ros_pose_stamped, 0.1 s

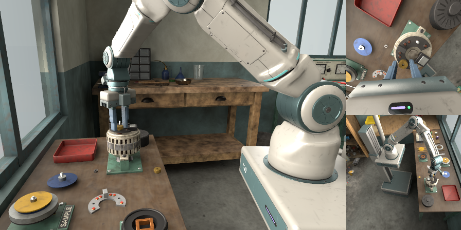R 560 -224 153, 0 1 -100, -66 -75 -1, 33. Base. Camera 367 554 412, 2 -96 -27, -100 -2 2
pose: {position: {x: 0.5595, y: -0.2238, z: 0.1534}, orientation: {x: -0.935, y: 0.354, z: -0.001, w: 0.005}}
gripper: {position: 0.0333}
base: {forward: 0.0000, left: 0.0000, turn_left: 0.000}

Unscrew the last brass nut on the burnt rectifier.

pose: {position: {x: 0.5590, y: -0.2243, z: 0.1539}, orientation: {x: -0.931, y: 0.364, z: 0.000, w: 0.005}}
